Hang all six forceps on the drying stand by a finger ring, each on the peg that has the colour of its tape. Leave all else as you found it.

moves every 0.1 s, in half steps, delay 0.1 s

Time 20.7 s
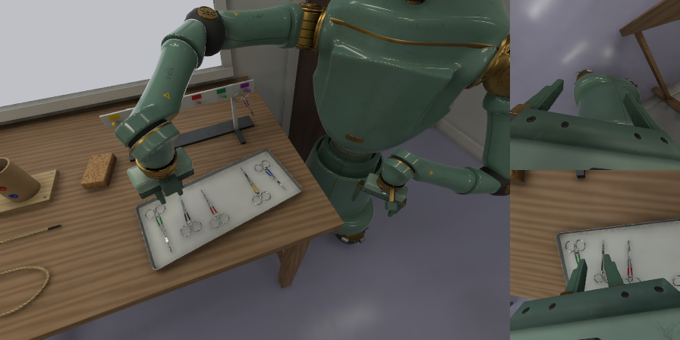C551 R445616322487599508582506557031e471550387 L596675348501600501414500551110e667632344

R465538458472512484500
R481526479479510489500
R491516491486506493500
R498506499493502496500
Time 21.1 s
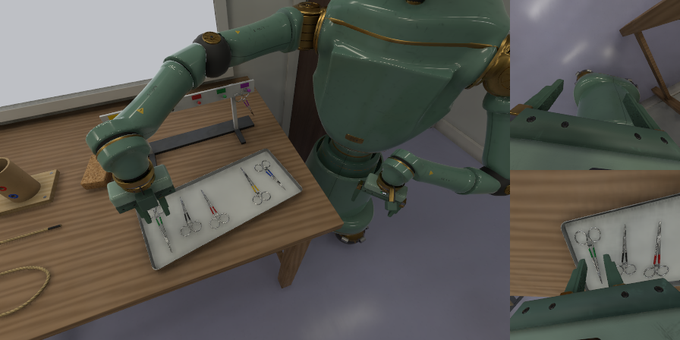C551 R439623314498600492587506549031e474560382 L596675348501600501414500551110e667632344

R500502500
hold
hold
hold
R498514499500496500500
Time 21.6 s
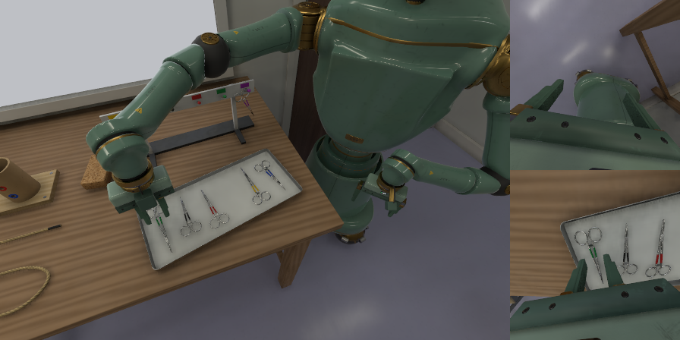C551 R439623314499599490587506549031e473561383 L596675348501600501414500551110e667632344

R497528496500494500500
R499534497500494500500
R498524499
R500512500
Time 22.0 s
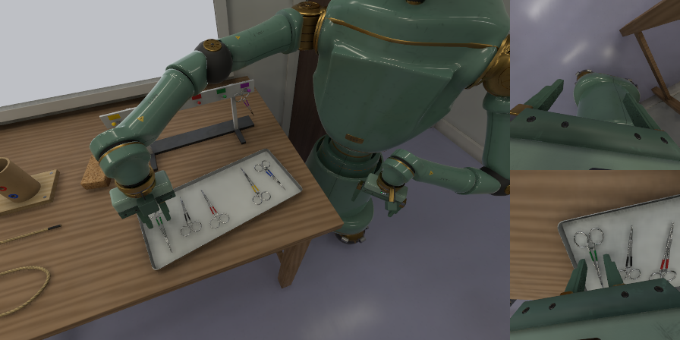C551 R438628313499600490585506552031e474564382 L596676348501600501414500551110e667632344

hold
hold
R500502500500500500469
hold
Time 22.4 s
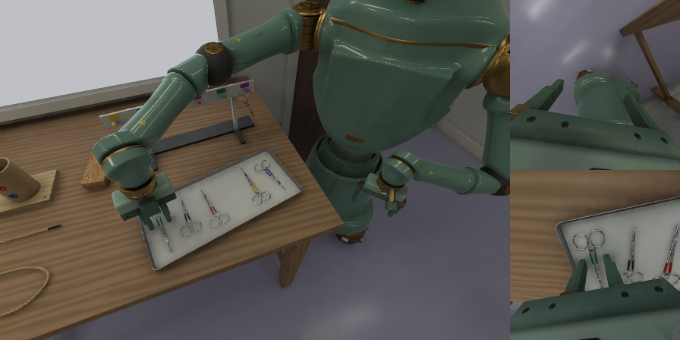C551 R438629314499599490585506552031e475565381 L596675348501600501414500551110e667632344

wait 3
R500500500
hold
hold
R500490500
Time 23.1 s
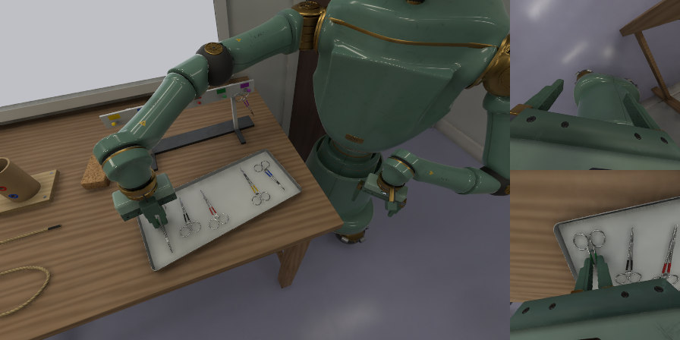C551 R438630313499600490585506552010e475565381 L596675348501600501414500551110e667632344

R499476502
R504450509502498501500
R515428519506496505500
R530410535513494511500
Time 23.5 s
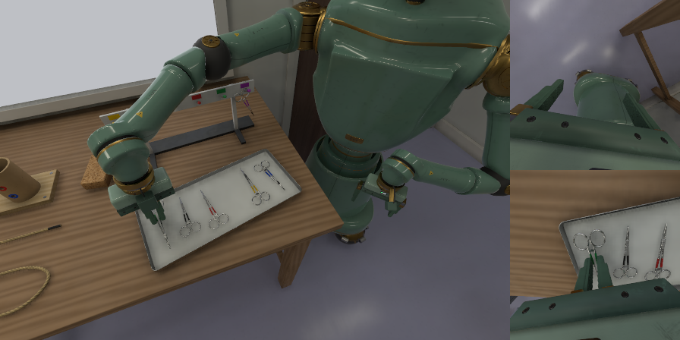C551 R439621315497600492584507553010e472559384 L596675348501600501414500551110e667632344

R542402550520490514500
R552414566527488518500
R561432575530486520500
R564456579532486520500
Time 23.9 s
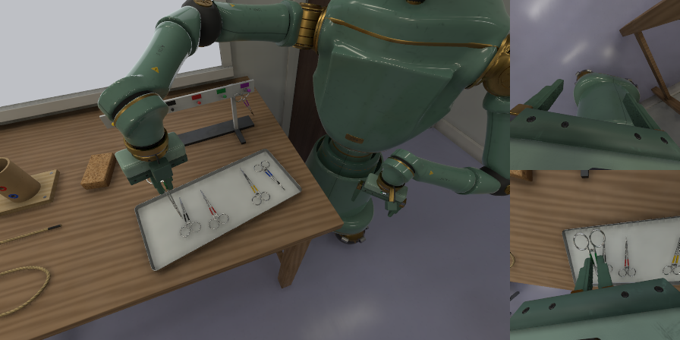C551 R448605325487599504580508560010e469547392 L596675348501600501414500551110e667632344

R564472579535486520500
R565482577536486518500
R565484577536486518500
R564484579537486516500e526450497
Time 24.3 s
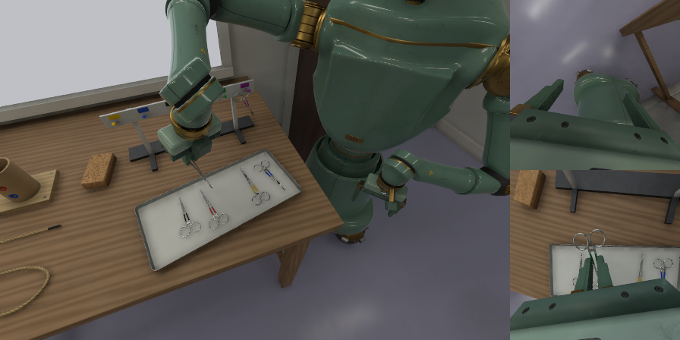C551 R461599341472593524572503570010e470536397 L596676348501600501414500551110e667632344

R564484579537486516500
R564484579537488516500
R564486579538490514500
R558486580540490513500
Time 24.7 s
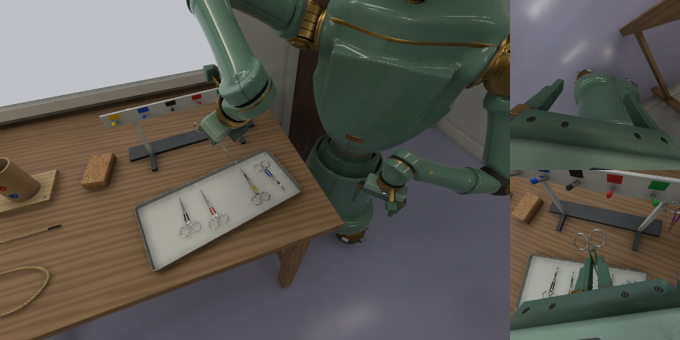C551 R475596357458580543565493576010e475526397 L596675348501600501414500551110e667632344

R549486576538490512500
R534490566535492511500
R523492554530494511500
R510496534521496506500
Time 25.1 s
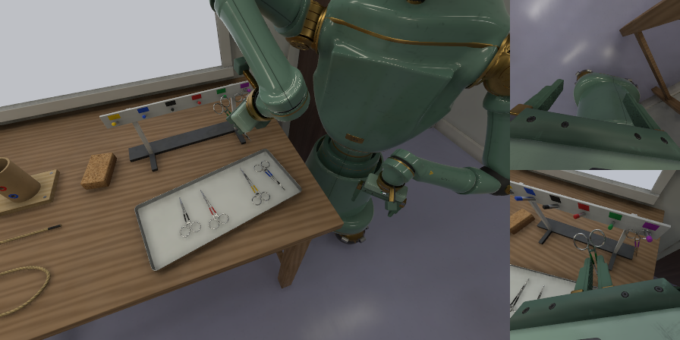C551 R483594371449563558560478577010e482521393 L596675348501600501414500551110e667632344

R503498517513498504500
R499498506508500502500
hold
hold
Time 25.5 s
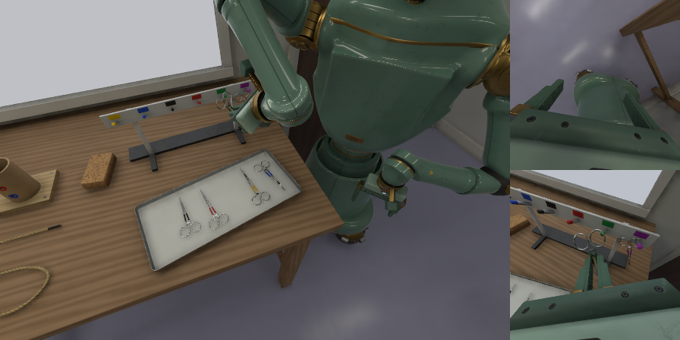C551 R484594374446556563560473575010e485520390 L596675348501600501414500551110e667632344

R498502508
R495506515
R490512529500498500500
R486520538
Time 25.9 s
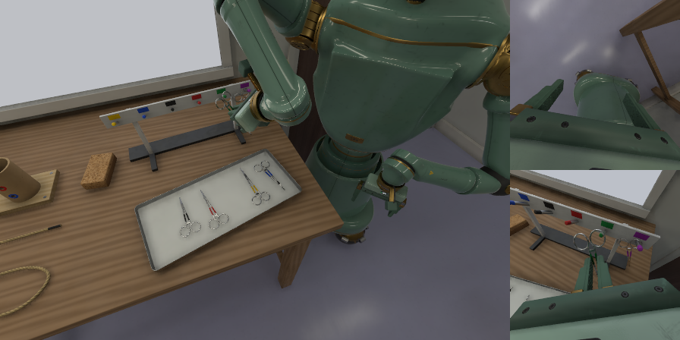C551 R483595376446556563560473575010e484520391 L596675348501600501414500551110e667632344

R483526543
R484528541
R488524532
R495518520
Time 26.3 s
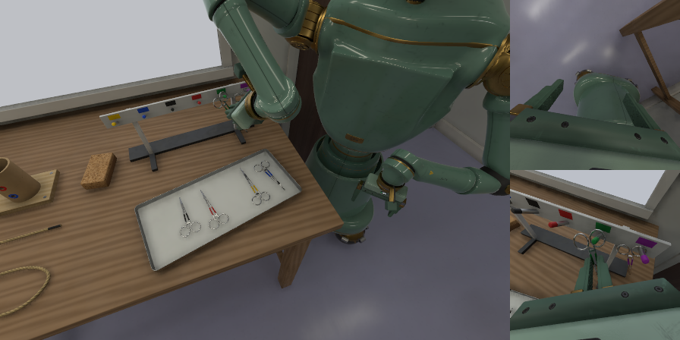C551 R480600385446556563559473576010e478523395 L596675348501600501414500551110e667632344

R497510510
hold
hold
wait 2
R502498501498500499521
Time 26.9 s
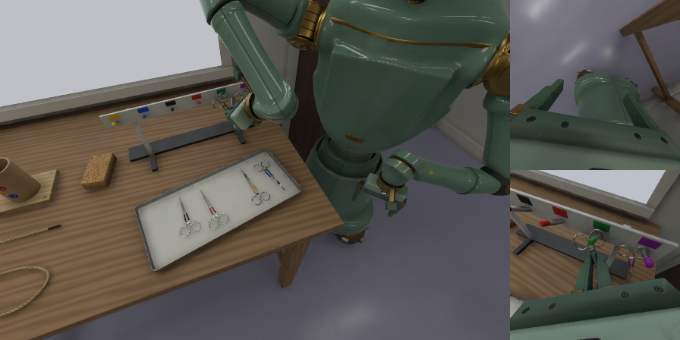C551 R479602386446556562559473576010e476525396 L596675348501600501414500551110e667632344

hold
hold
hold
hold
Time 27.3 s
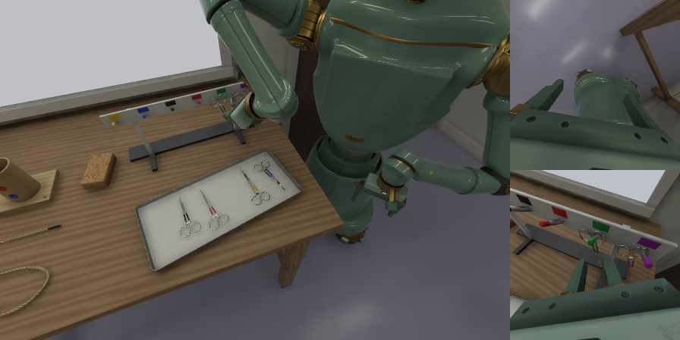C551 R480602386446557562559473576031e476524397 L596675348501600501414500551110e667632344

hold
R504500493
R509500482
R518502464496502500500
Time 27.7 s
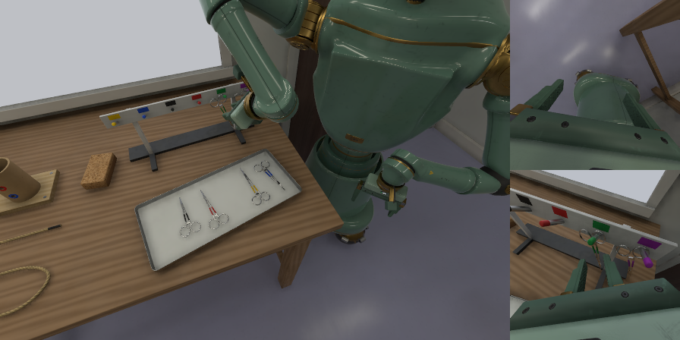C551 R480602386446557562559473576031e476525396 L596675348501600501414500551110e667632344

R528506449488504496500
R538514441476506490500
R548522439465510485500
R553528437454514480500
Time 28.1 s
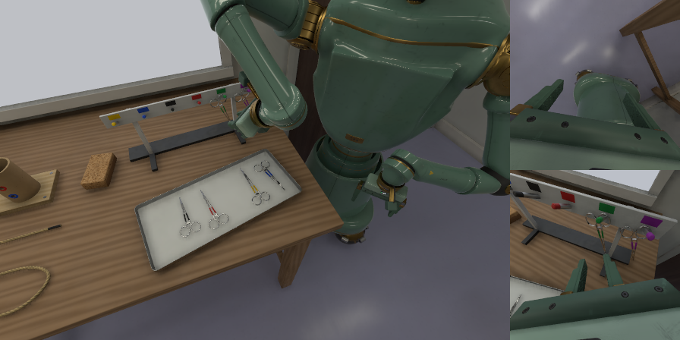C551 R485603376449563559560478576031e478527391 L596675348501600501414500551110e667632344

R556530436450518475500
R559534435449520472500
R559538435450522471500
R558544437451524469500
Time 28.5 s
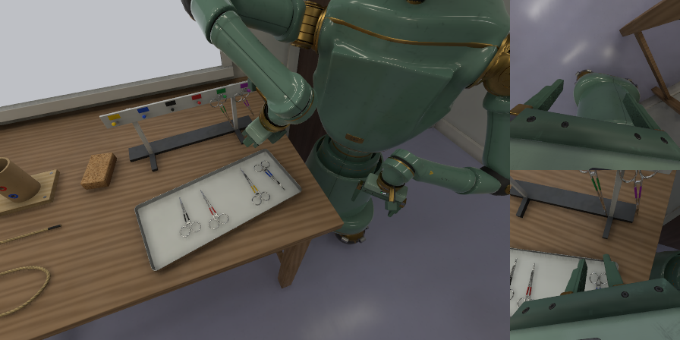C551 R496610363466586539567493574031e472537393 L596675348501600501414500551110e667632344

R552548445453524468500
R540546460459522471500
R527540473464518473500
R514528485474514480500
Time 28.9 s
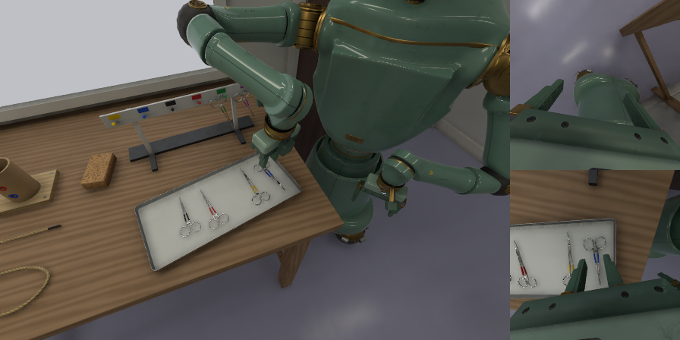C551 R507620351491599510579501561031e464555399 L596675348501600501414500551110e667632344

R504514496484508488500
R503506499490504493500
R502502501496502496500
R500500500
